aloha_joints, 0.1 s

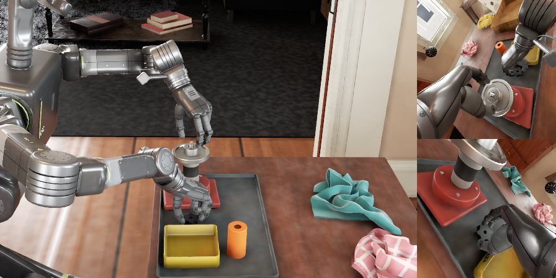R joints 111 54 -116 114 -114 41 -140, 508 -177 30, 0 0 -100, 85 53 0, 33, tips 15 23 124, 24 71 125, 6 71 125, -10 43 56, -22 41 51. L joints 95 18 -67 102 67 -84 39, 499 -45 190, 0 1 -100, -77 64 0, 51, tips 15 -14 124, 24 -81 126, 7 -81 125, -10 -40 66, -21 -39 59. Torso joints 189. Base. Camera 591 -1507 945, -3 89 -46, 100 4 2
[1.666, 0.319, -1.165, 1.772, 1.165, -1.469, 0.679, 0.53, 0.015, -0.014, 0.124, 0.024, -0.081, 0.126, 0.007, -0.081, 0.125, -0.010, -0.040, 0.066, -0.021, -0.039, 0.059, 1.939, 0.948, -2.025, 1.994, -1.988, 0.714, -2.444, 0.35, 0.015, 0.023, 0.124, 0.024, 0.071, 0.125, 0.006, 0.071, 0.125, -0.010, 0.043, 0.056, -0.022, 0.041, 0.051, 0.189, 0.000, 0.000, 0.000]

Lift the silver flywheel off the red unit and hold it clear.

[1.627, 0.327, -1.187, 1.791, 1.127, -1.443, 0.688, 0.44, 0.015, -0.020, 0.124, 0.024, -0.074, 0.126, 0.007, -0.074, 0.125, -0.010, -0.040, 0.067, -0.021, -0.039, 0.060, 1.935, 0.947, -2.024, 1.994, -1.998, 0.717, -2.429, 0.36, 0.015, 0.022, 0.124, 0.024, 0.072, 0.125, 0.006, 0.073, 0.125, -0.011, 0.042, 0.056, -0.021, 0.041, 0.051, 0.189, 0.000, 0.000, 0.000]
